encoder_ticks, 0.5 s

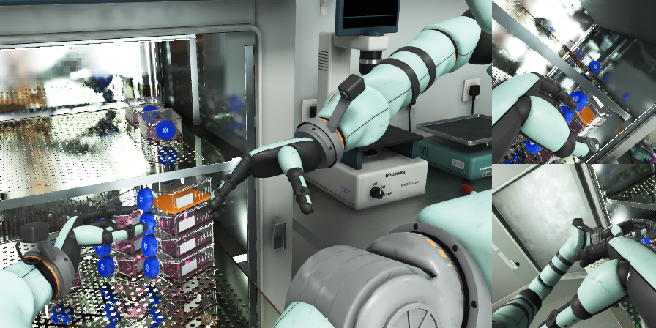R joints 127 27 -87 111 -38 0 -125, 208 252 1201, -75 55 -37, 61 79 -7, 81, tips 13 -10 103, 18 89 104, 3 90 105. L joints -8 54 32 113 150 -61 47, 393 354 1126, 7 -100 3, -100 -7 -1, 30, tips 13 -10 105, 13 -68 105, 5 -37 62. Torso joints 252. Camera -210 462 1416, 85 -40 -34, -43 -90 -2
3490,2353,1060,3312,1618,2045,622,81,13,-10,103,18,89,104,3,90,105,1960,2668,2408,3330,3758,1350,2577,30,13,-10,105,13,-68,105,5,-37,62,252

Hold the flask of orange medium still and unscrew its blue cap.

3369,2276,1024,3373,1981,1452,626,81,13,-10,103,18,89,104,3,90,105,1960,2668,2408,3330,3758,1350,2577,30,13,-10,105,13,-68,105,5,-37,62,253
